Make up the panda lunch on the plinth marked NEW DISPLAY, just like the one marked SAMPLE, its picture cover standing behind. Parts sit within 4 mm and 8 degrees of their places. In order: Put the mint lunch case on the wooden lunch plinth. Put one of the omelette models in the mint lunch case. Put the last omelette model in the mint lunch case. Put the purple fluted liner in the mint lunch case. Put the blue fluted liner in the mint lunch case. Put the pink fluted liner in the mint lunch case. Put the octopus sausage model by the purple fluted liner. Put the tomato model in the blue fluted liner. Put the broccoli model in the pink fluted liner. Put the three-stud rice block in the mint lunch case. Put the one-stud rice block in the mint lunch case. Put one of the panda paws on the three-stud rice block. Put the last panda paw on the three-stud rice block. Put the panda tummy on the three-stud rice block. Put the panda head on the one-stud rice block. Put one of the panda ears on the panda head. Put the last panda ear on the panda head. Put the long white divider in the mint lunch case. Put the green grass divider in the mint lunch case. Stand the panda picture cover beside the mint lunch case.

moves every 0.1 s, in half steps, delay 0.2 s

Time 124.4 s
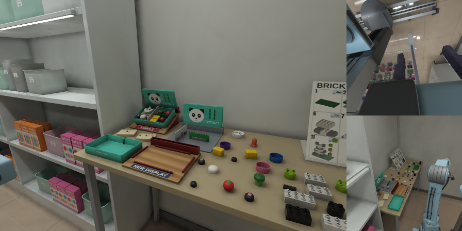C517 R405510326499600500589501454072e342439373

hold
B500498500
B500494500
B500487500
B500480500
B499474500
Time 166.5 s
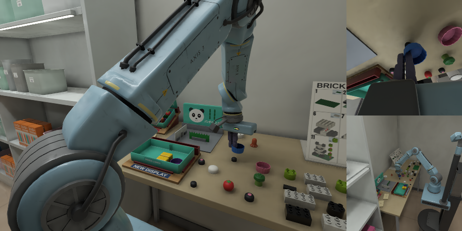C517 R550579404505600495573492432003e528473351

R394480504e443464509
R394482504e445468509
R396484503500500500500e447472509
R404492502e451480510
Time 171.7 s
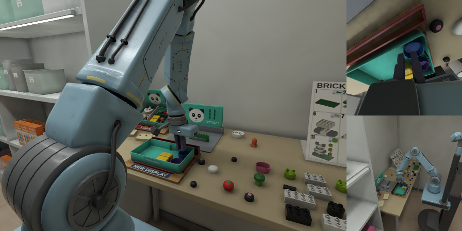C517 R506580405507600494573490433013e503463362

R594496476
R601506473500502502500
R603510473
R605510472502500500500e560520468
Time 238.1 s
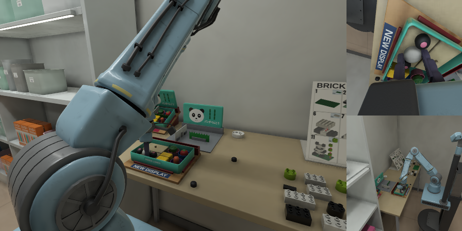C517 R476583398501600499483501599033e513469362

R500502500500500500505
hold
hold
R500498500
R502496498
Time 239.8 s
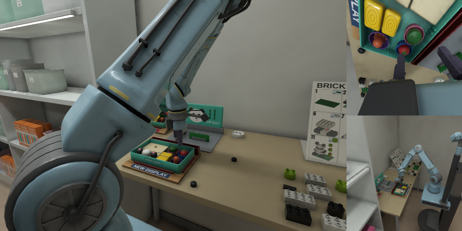C517 R508574402506600501480500598064e525467346

R599496536501496494500e534530496
R596498540501496494500
R595498546501496494500
R591498551501496494500
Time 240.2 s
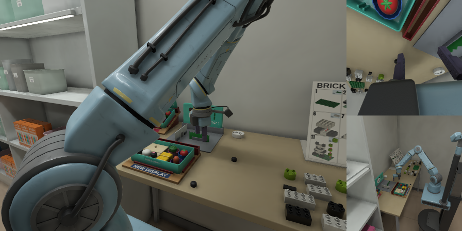C517 R530574409510599502477500597064e532472344

R586498557503498494500
R583496566503498494500
R578496571501496494500
R574498573501496494500e508562549
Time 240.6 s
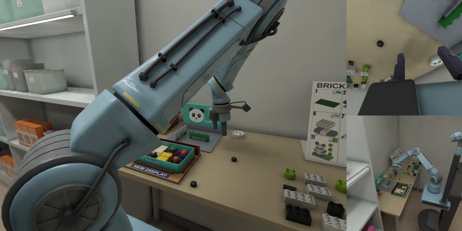C517 R551573420514599504475500597064e537481348

R574500573503496494500
R572504571503496494500
R563514567501496494500
R552532556501498494500
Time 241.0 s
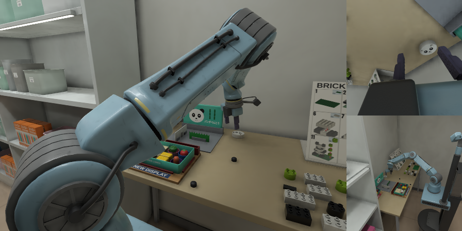C517 R568573435518598505472500596064e539494359

R533540536
R514540516
R503530506
hold
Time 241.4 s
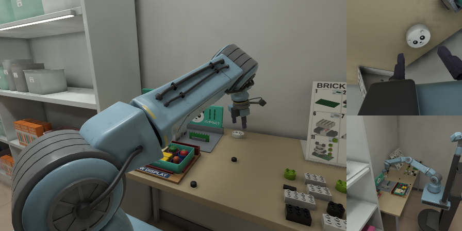C517 R579578446521598506471500596064e537510370

hold
hold
hold
R498512500
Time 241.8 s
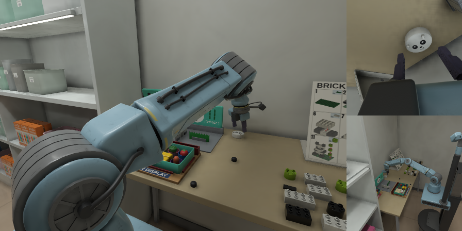C517 R579582447521597506471500596064e537512371

R496524501
R498530502
R498528502
R498524502
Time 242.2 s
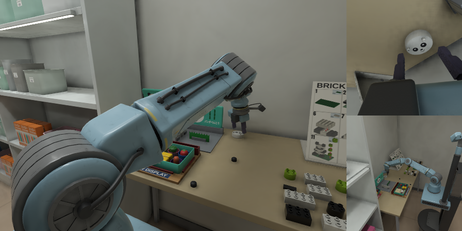C517 R579585447521597506471500596064e537513371

R498518502
R498508502
hold
R500500500
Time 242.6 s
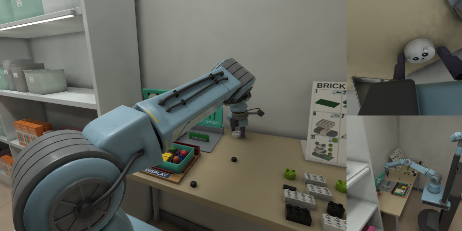C517 R579590447521597506471500596064e537516373

R500500500500500498485
hold
R500500500
hold
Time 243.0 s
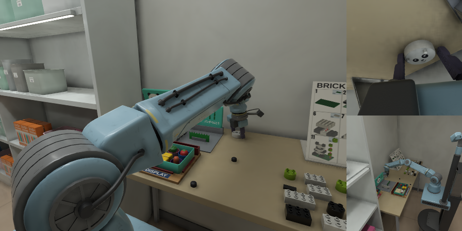C517 R579590448522597506471500596059e537517373

hold
R500500500500500502492
hold
hold
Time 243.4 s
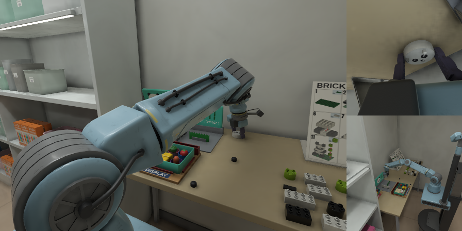C517 R579590447522597506471500596055e537516373

R500482500
R500460500
R500430500
R500414500e493460493
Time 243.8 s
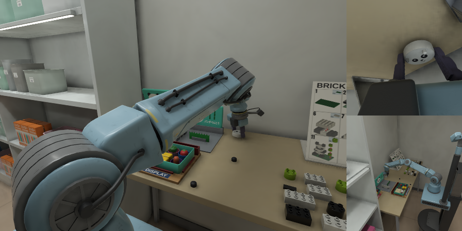C517 R579587447521597506471500596055e537516373

R500402502e489458493
R498406498500502500500e487458496
R483418496500514502500
R467434492503530506500
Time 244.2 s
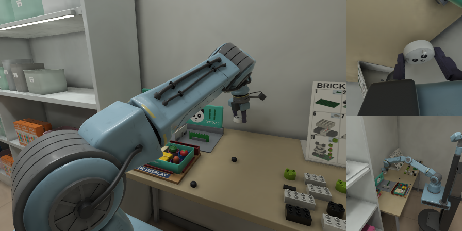C517 R579569448522597507471500596055e535507371

R446464487505544509500
R431492483507554511500
R427508481505558511500
R427512479505560511500
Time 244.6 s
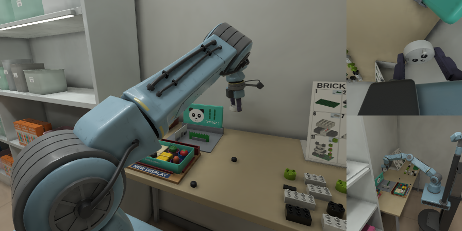C517 R570557445518598504496496600055e532497369

R427514479504560512500e492468483
R427514479503560510500e492472487
R427514481503560510500
R427512481501560510500
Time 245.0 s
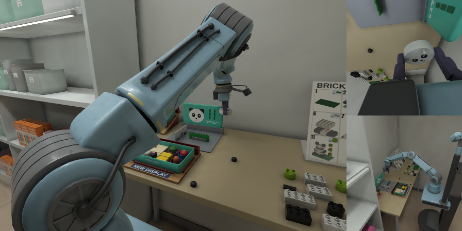C517 R554560441512599501540494591055e530488364

R425514481499562510500
R425514483499562508500
R427514481499562508500
R427512479497560506500
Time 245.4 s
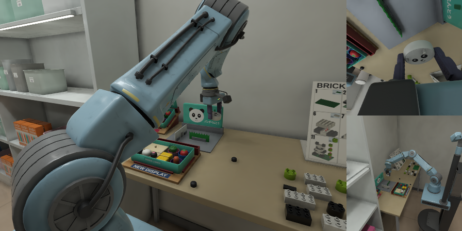C517 R538563437505600499577497564055e527482363

R425514481495560507500e480484503
R425514483495560507500
R425514481495562507500
R425514481495562505500
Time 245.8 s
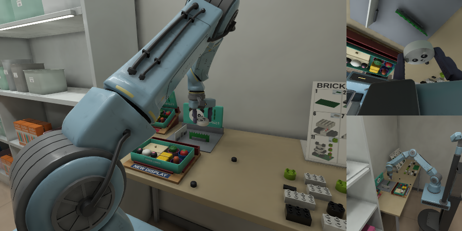C517 R522566433499600496597502524055e522477363

R427512481493562505500
R427514481491560505500
R427512481491560505500
R427512481488560504500
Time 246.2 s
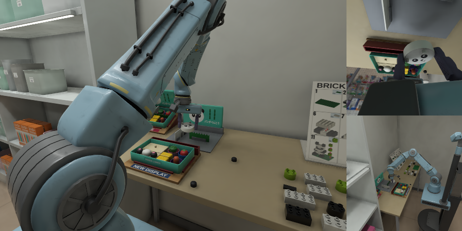C517 R505569428492599493597506477055e515473365

R427514481488560504500e469492512
R429516483488558504500e471496512
R433516482488554502500e470496514
R439518484488550502500
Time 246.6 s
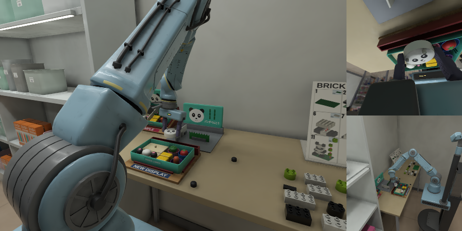C517 R490572424486598490578505437055e508471367

R458520489492534501500
R477520493494518501500
R490512497496508501500
hold
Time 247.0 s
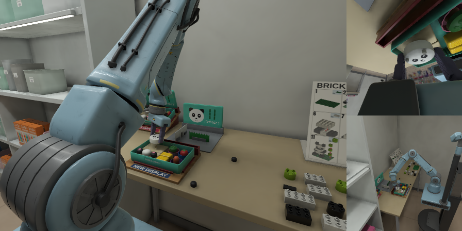C517 R479576421482598488555500416055e502470370

hold
R500506502501500504500
R498512502501500506500
R500514500
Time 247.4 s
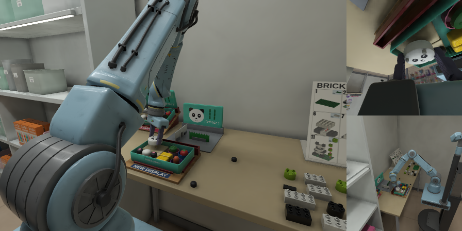C517 R478578421481597487553499415055e502471371

R500516500
R500518500
R502516500
R502508498
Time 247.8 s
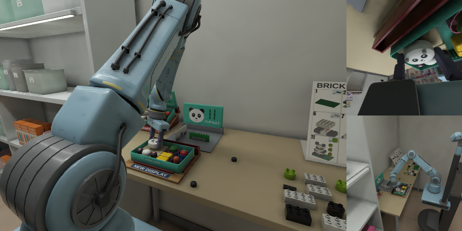C517 R478581422479597487553501415055e504473372

R500502498
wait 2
R500500500
R500498500500500500510
R500498500500500500505
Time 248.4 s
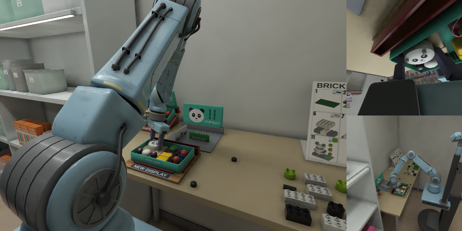C517 R478582421479597487553500415055e504474373

hold
hold
hold
hold
hold
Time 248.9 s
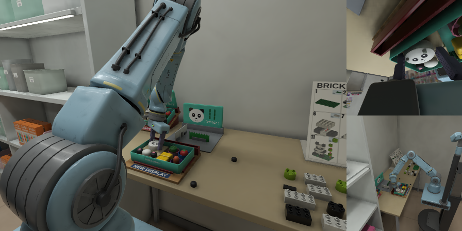C517 R478582421479597487553500415060e504474373

R498498502
R498494502
R498480502
R502466498
R508454487502498500500
R517452472504496499467
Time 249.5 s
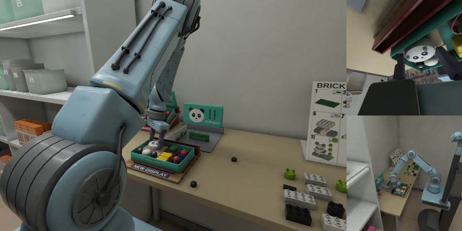C517 R477580422479597487553500415060e503473373

R530466450506488497500
R544486432507482495500
R552500419509478493500
R556506414509476491500e519468441
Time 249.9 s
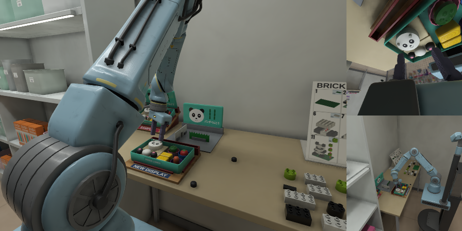C517 R481571415481598489557502418047e503465364

R555510412509476491500
R556510414507476491500
R553510412507474491500
R554510414507474491500
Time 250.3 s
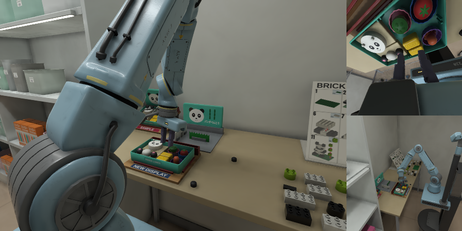C517 R493572397488599493570504429027e507458351

R552514419507478491500
R549520423507478491500
R540532438505482491500
R530542454503486492500
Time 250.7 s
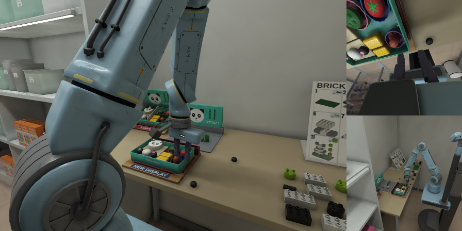C517 R504575378495600497582503443027e508453340

R515544476501492496500
R503534494
R502520500
hold
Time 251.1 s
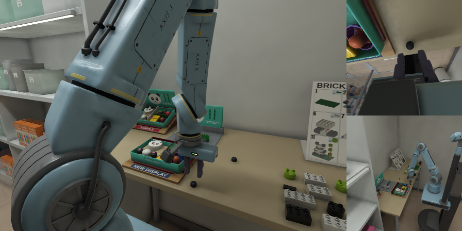C517 R510583368499600500588501453027e509454343

R500500500
hold
hold
hold
